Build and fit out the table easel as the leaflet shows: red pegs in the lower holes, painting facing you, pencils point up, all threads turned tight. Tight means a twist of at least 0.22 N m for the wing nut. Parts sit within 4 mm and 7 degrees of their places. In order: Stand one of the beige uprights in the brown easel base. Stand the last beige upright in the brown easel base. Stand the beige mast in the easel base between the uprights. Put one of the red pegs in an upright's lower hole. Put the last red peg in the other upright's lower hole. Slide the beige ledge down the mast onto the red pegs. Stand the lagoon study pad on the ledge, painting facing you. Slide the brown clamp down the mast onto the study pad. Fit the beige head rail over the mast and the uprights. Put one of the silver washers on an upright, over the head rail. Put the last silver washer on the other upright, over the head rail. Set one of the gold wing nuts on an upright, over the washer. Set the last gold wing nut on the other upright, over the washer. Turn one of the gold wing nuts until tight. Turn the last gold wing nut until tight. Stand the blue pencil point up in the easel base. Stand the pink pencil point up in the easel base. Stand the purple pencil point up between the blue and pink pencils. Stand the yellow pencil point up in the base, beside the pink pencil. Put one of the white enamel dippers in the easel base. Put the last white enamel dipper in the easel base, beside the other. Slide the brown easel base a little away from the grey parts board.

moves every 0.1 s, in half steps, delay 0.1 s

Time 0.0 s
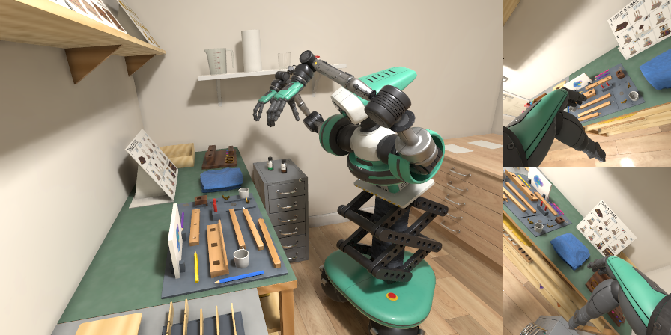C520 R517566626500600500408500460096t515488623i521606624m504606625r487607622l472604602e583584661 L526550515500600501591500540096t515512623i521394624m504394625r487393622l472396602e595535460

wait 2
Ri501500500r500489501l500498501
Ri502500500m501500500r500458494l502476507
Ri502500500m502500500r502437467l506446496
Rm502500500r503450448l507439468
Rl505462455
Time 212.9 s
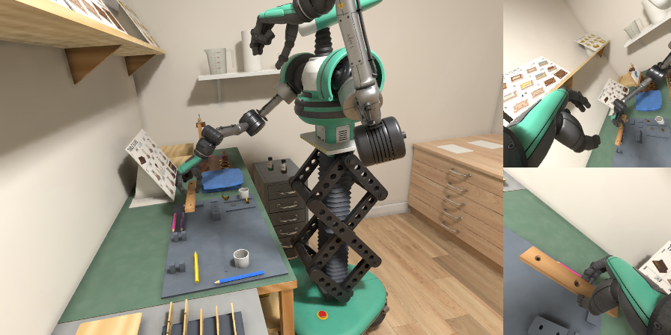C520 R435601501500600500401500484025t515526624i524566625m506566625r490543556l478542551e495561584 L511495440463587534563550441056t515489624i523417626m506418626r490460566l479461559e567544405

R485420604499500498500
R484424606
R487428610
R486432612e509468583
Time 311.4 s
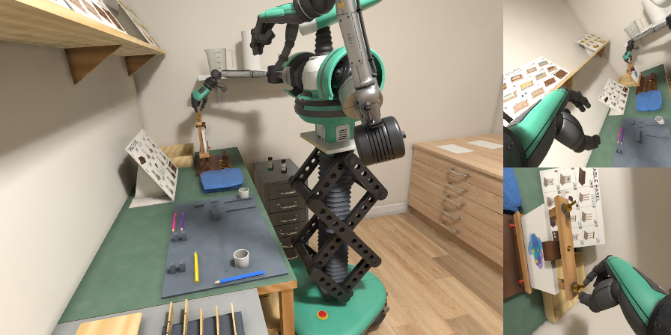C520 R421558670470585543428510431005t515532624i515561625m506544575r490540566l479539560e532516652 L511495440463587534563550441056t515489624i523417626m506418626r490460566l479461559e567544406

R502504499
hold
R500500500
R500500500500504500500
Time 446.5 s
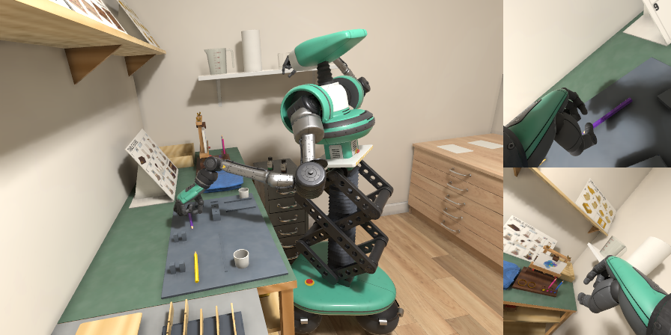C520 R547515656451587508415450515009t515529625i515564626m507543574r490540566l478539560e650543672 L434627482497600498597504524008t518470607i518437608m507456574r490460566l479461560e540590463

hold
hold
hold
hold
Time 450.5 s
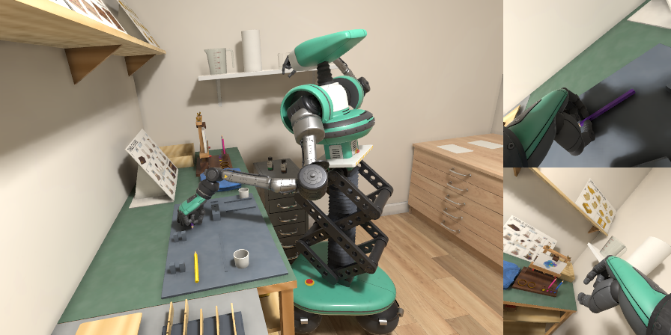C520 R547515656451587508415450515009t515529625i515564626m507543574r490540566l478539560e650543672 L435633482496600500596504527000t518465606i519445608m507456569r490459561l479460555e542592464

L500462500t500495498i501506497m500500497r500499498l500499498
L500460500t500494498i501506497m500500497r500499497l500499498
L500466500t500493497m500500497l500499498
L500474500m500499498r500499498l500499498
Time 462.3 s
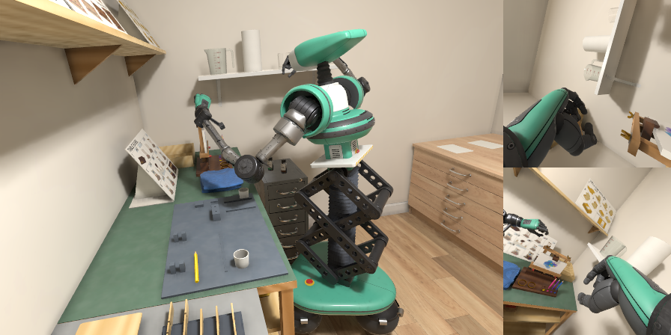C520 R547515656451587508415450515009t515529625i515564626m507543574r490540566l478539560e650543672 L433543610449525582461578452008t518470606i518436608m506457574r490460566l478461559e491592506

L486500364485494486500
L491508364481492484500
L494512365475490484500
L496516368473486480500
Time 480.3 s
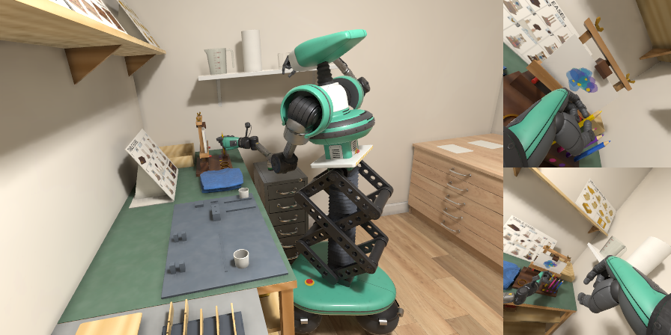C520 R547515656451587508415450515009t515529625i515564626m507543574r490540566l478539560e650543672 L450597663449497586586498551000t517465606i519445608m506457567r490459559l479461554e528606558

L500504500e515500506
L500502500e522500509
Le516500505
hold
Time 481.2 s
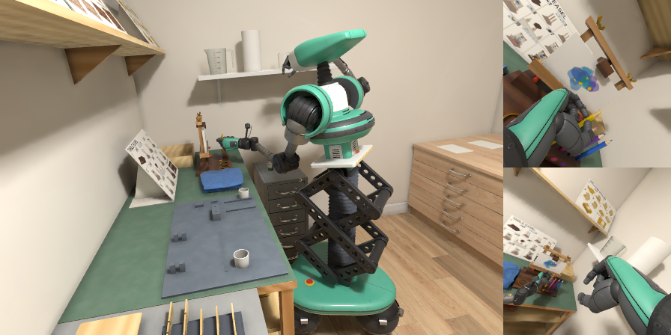C520 R547515656451587508415450515009t515529625i515564626m507543574r490540566l478539560e650543672 L450598663449497586586498551000t517465606i519445608m506457567r490459559l479461554e531606559

hold
hold
hold
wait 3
L500502500e491500494
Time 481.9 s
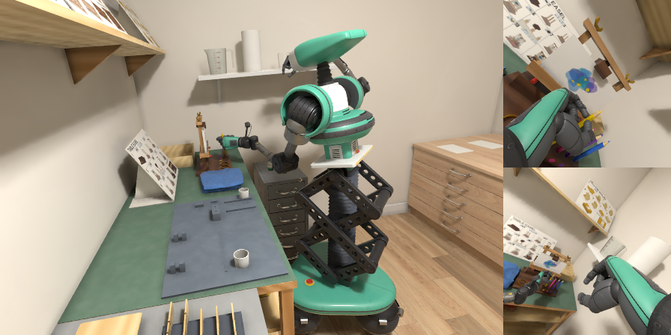C520 R547515656451587508415450515009t515529625i515564626m507543574r490540566l478539560e650543672 L450597663449497586586498551000t517465606i519445608m506457567r490459559l479461554e530606559

L502506499
L500506500
L503506500
Le508500504
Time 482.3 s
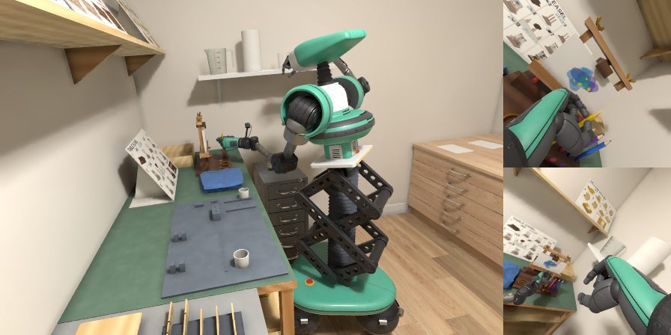C520 R547515656451587508415450515009t515529625i515564626m507543574r490540566l478539560e650543672 L450598663449497586586498551000t517465606i519445608m506457567r490459559l479461554e529606558

L502502499e514500505
L500500500e515498506
L499502498e510500503
Le504500502
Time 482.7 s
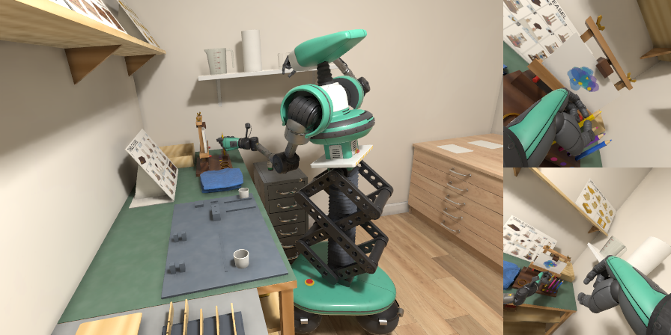C520 R547515656451587508415450515009t515529625i515564626m507543574r490540566l478539560e650543672 L450598663449497586586498550000t517465606i519445608m506457567r490459559l479461554e531606559

hold
hold
hold
L500492500
L500486500
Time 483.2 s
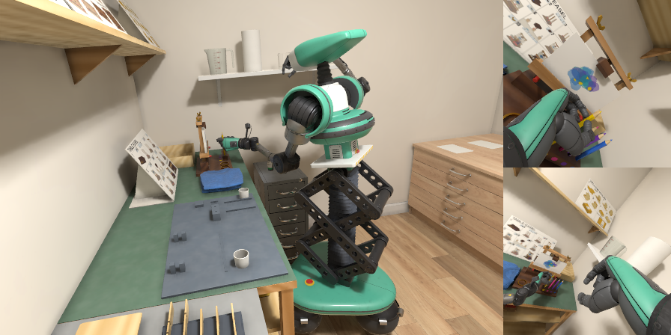C520 R547515656451587508415450515009t515529625i515564626m507543574r490540566l478539560e650543672 L450598663449497586586498551000t517465606i519445608m506457567r490459559l479461554e531606559

Le493500498
hold
hold
hold
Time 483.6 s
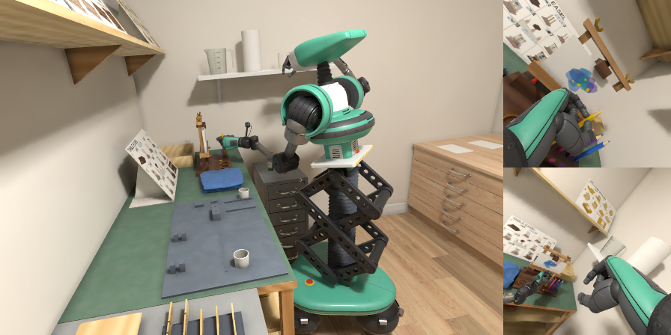C520 R547515656451587508415450515009t515529625i515564626m507543574r490540566l478539560e650543672 L450597663449497586586498551000t517465606i519445608m506457567r490459559l479461554e531606559

L500498500
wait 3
L499500498500508500500
L499500498501516502500e482510476
L496498498501524502500e467514462
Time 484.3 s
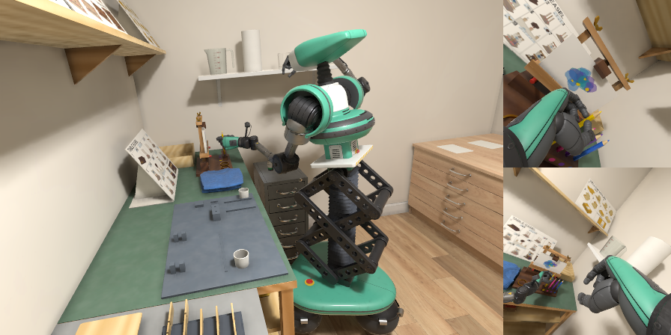C520 R547515656451587508415450515009t515529625i515564626m507543574r490540566l478539560e650543672 L450597663452497588588498548000t517465606i519445608m506457567r490459559l479461554e530606559

L497498500501530502500e457512455
L497498500500532500500e453510453
L499500498500532500500
L500500500500534500500
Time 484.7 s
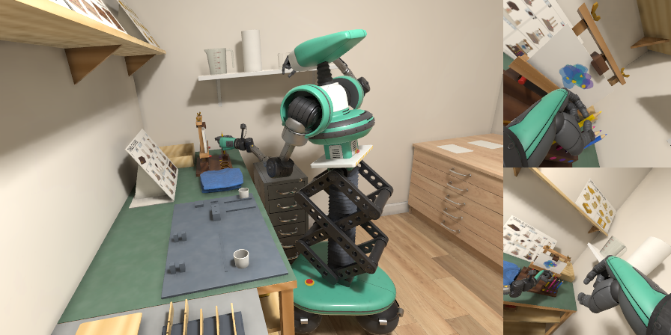C520 R547515656451587508415450515009t515529625i515564626m507543574r490540566l478539560e650543672 L450596663473496596596498527000t517465606i519445608m506457567r490459559l479461554e521609548

L497500500500532500500
L497498500501528502500
L497502500498524501500
L499504498498520501500
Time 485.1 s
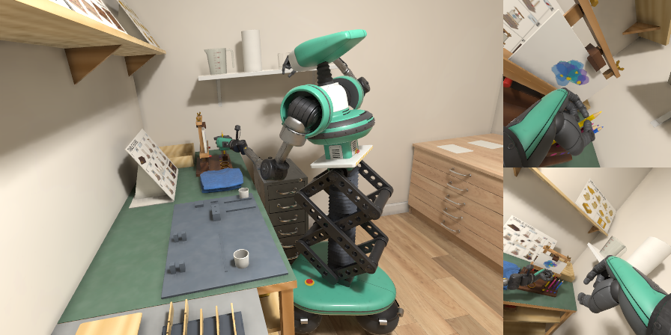C520 R547515656451587508415450515009t515529625i515564626m507543574r490540566l478539560e650543672 L451596663493495600600499507000t517465606i519445608m506457567r490459559l479461554e514608542

L499500498500514500500
L499502498500508500500
hold
L500500500
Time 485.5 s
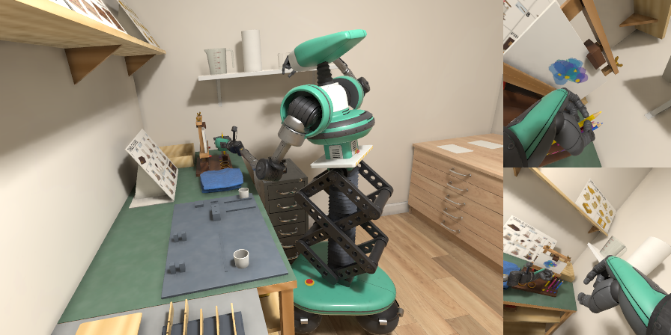C520 R547515656451587508415450515009t515529625i515564626m507543574r490540566l478539560e650543672 L451597663499496600600499501000t517465606i519445608m506457567r490459559l479461554e511607540

hold
hold
L500498500
hold
L501498502
hold
L500498500
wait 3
L500500500
L502504499
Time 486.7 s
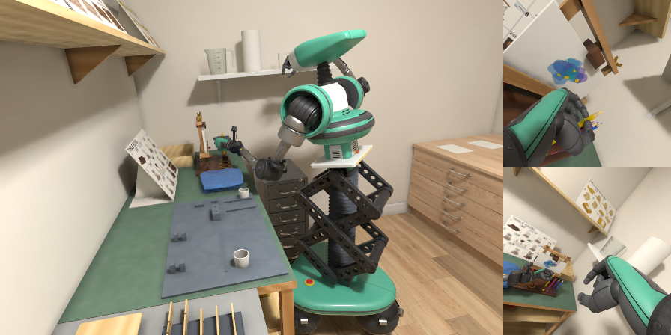C520 R547515656451587508415450515009t515529625i515564626m507543574r490540566l478539560e650543672 L451596663499496600600499500000t517465606i519445608m506457567r490459559l479461554e511607540

L502508499502500499500
L502508499
L500506500
L500506500
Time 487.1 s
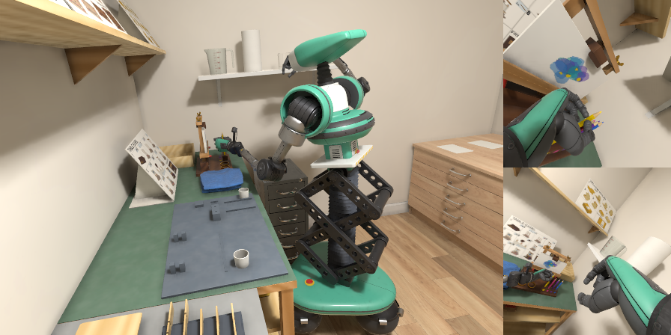C520 R547515656451587508415450515009t515529625i515564626m507543574r490540566l478539560e650543672 L451598663499495600600499500000t517465606i519445608m506457567r490459559l479461554e512608541

L500508500
L502510499
L500512500e520506510
L500512500e524506512
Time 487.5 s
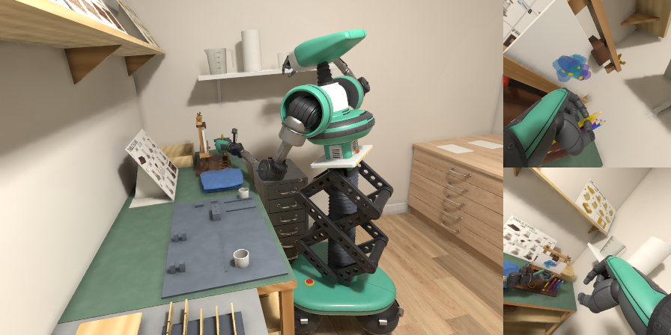C520 R547515656451587508415450515009t515529625i515564626m507543574r490540566l478539560e650543672 L451600663500495600600499500000t517465606i519445608m506457567r490459559l479461554e514608541

L501512502e521504512
L502512499e516504508
L500512500
L499512498
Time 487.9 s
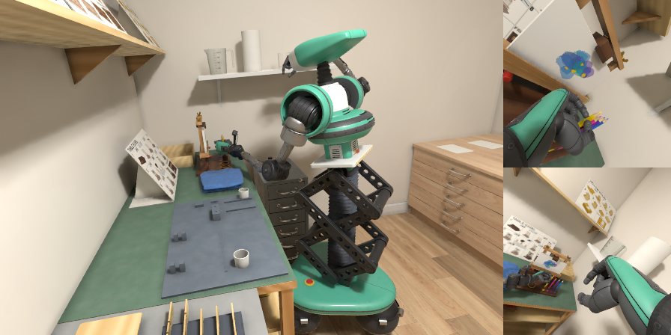C520 R547515656451587508415450515009t515529625i515564626m507543574r490540566l478539560e650543672 L451603663499495600600499501000t517465606i519445608m506457567r490459559l479461554e518609544

L500510500
L500510500e508502504
L500508500e504500502
Le501500502
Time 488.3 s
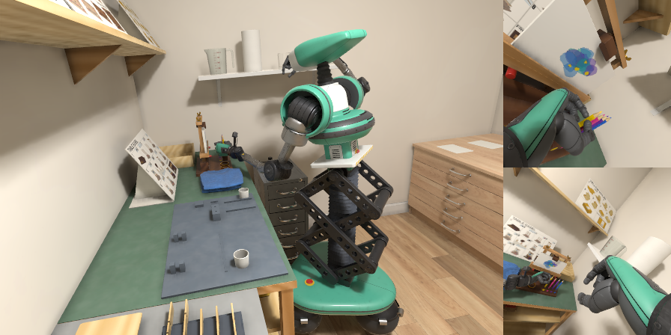C520 R547515656451587508415450515009t515529625i515564626m507543574r490540566l478539560e650543672 L451605663499495600600499501000t517465606i519445608m506457567r490459559l479461554e520610545

hold
hold
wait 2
Lt500499499i500501499
Lt500501500i500501500
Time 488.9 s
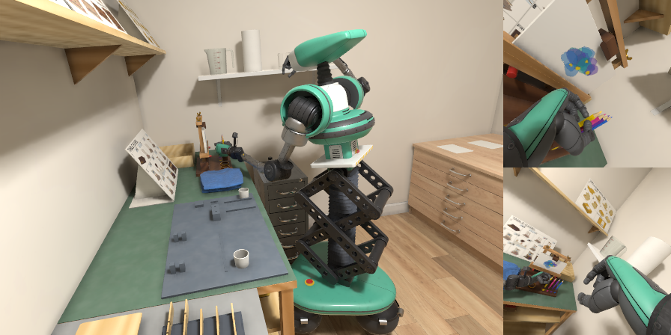C520 R547515656451587508415450515009t515529625i515564626m507543574r490540566l478539560e650543672 L451605663499495600600499501000t517465606i519445608m506457567r490459559l479461554e520610545

Li500499500
Lt500502500i500498500
Lt500503500i500497500
Lt500505501i499493500m500500502r500500502l500500501
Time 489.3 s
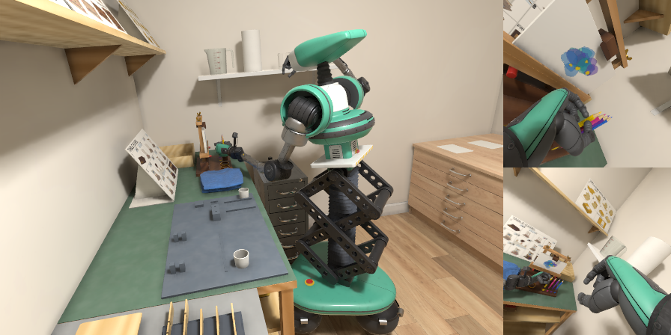C520 R547515656451587508415450515009t515529625i515564626m507543574r490540566l478539560e650543672 L451605663499495600600499501002t517467606i519443608m506457567r490459559l479461554e520610545

Lt500503500i499493500r500501503l500500502
Lt500501500m500500505r500502503l500499504
Lm500500505r500501503
Ll500500503
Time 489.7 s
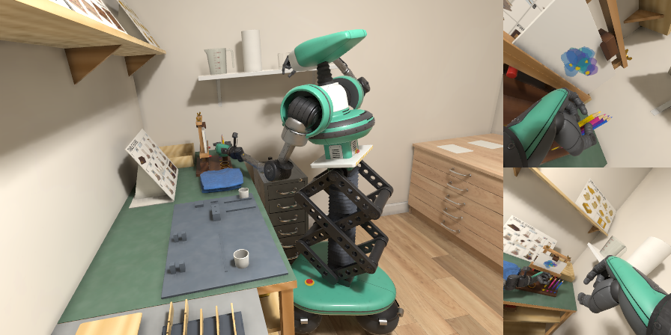C520 R547515656451587508415450515009t515529625i515564626m507543574r490540566l478539560e650543672 L451605663499495600600499501008t517470606i518436608m506457572r490461563l479461557e520610545

L500496497r500500502
L500488493r500500502
L499478486
L498468477m500500501r500499501
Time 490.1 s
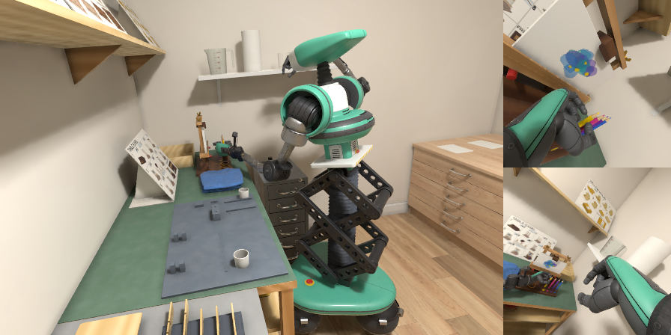C520 R547515656451587508415450515009t515529625i515564626m507543574r490540566l478539560e650543672 L451603663499495600600499501008t517470606i518436608m506457574r490461565l479461559e519610544

L499466476
L499470478e465492463
L502480486e476494475
Le488496487
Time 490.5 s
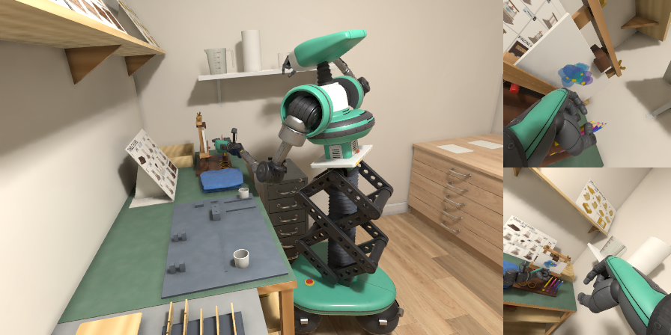C520 R547515656451587508415450515009t515529625i515564626m507543574r490540566l478539560e650543672 L451597658499495600600499501008t517470606i518436608m507457574r490460566l479461559e511608535

L502498499
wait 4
L499500498
hold
hold
hold
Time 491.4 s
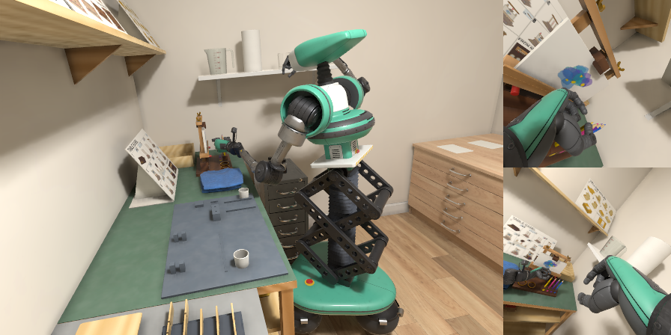C520 R547515656451587508415450515009t515529625i515564626m507543574r490540566l478539560e650543672 L451597658499495600600499500008t517470606i518436608m507457574r490460566l479461559e510608534

Lt500501501i500499502
Lt501506508i499491511m499499511
Lt501519517i500477517m498487533
Lt499533516i504465513m499458547
Lt500533508i505470504m501446537
Lt498522501i506484499m502452516
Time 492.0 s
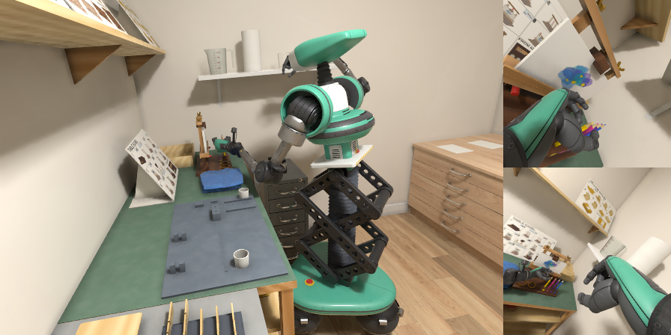C520 R547515656451587508415450515009t515529625i515564626m507543574r490540566l478539560e650543672 L451597658499495600600499500046t518489623i518411625m505443609r490460566l479461559e510608534

Lt498511499i503494499m501473502
hold
hold
L503492488498504504500t500494501i500509501m500507500
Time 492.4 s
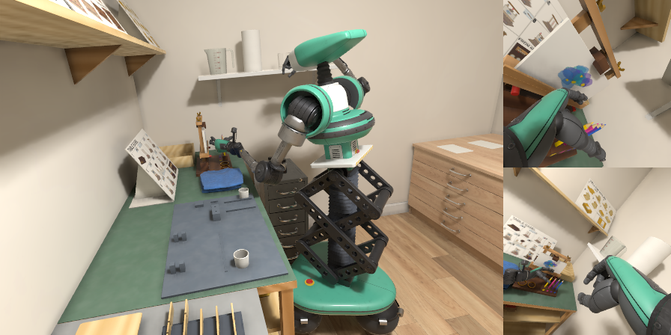C520 R547515656451587508415450515009t515529625i515564626m507543574r490540566l478539560e650543672 L451597658499495600600499500096t515512623i523394624m506394626r490460566l479461559e510608534

L508486471497508510500t500489501i500515501m500512500e490500463
L512480449495516516500t500485501i501513501m500511500e482498436
L519480431492522523500t500488500i501511500m500511500
L526478411491528532500t500489500i500510500m500512500
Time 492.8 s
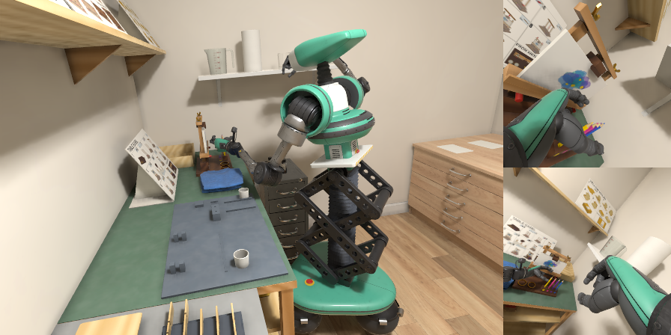C520 R547515656451587508415450515009t515529625i515564626m507543574r490540566l478539560e650543672 L453595653505497600600504495079t515501625i523408625m506405625r490460566l479461559e508608527

L532482399489534538500t500494500i500503500m500511500
L534484395488538541500t500494500i500504500m500505500
L534486395489540543500t500498500i500501500m500500499
L532490396489540543500t500494500i500504500m500501500r500500499l500499499
